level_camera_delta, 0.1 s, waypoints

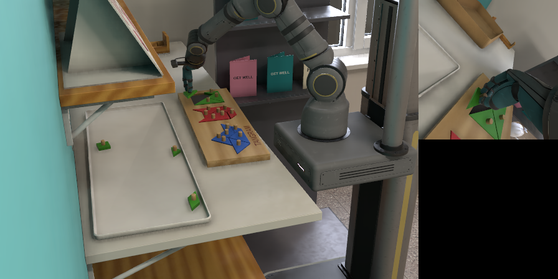R -87 664 1739, 0 100 -1, -24 1 97, 6, tips 13 31 105, 21 49 105, 5 50 105. Base. Camera 736, -1 44 90, 100 3 0

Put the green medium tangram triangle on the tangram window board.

R518509567501517500497t500503499i500499500m500500499 B500499500
